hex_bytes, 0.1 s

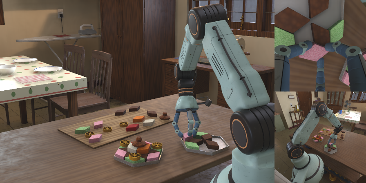R 198 509 1276, 3 92 -40, -82 -20 -53, 35, tips 0 -28 147, 17 10 144, -25 15 147. Base. Camera 551, 0 25 97, 100 1 0

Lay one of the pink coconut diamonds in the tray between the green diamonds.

7EE7FE81F800800800DCA800800800800800800800800800800800800
